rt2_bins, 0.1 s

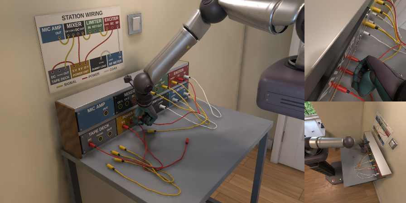R 643 76 34, 32 35 -88, 1 -93 -37, 0, tips 16 39 106, 19 53 109, 7 45 62, -10 43 55, -22 42 51. Base. Camera -76 785 594, 61 -68 -41, -76 -65 -3

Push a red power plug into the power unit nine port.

0 128 128 128 128 128 128 255 128 128 128 128 128 128 128 128 128 128 128 128 128 128 128 128 128 128
